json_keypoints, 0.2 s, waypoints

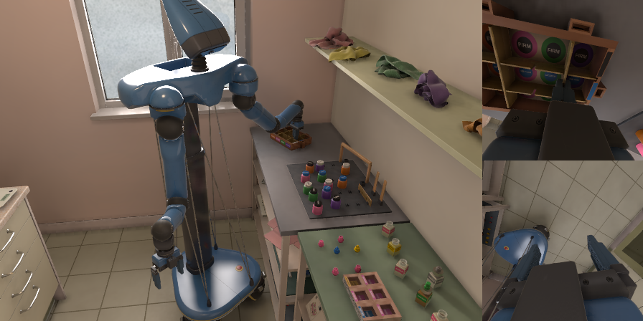R 336 -471 891, 5 -5 -100, 0 -100 5, 94. L -16 798 909, 0 -1 -100, 97 -23 1, 3. Base. Camera 1207 -936 1947, -61 61 -50, 71 70 -2
{"right": {"points": [329.7, -465.4, 1011.2, 335.9, -414.1, 888.8, 335.7, -528.0, 894.2]}, "left": {"points": [-16.3, 798.5, 1029.4, -4.6, 795.1, 909.5, -26.9, 800.3, 909.4]}, "base": [0.0, 0.0, 0.000]}

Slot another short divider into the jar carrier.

{"right": {"points": [329.7, -464.9, 1011.6, 335.9, -413.7, 889.1, 335.8, -527.6, 894.6]}, "left": {"points": [-15.9, 798.5, 1021.0, -5.6, 795.5, 901.1, -25.0, 800.0, 900.9]}, "base": [-0.1, 0.1, 0.000]}
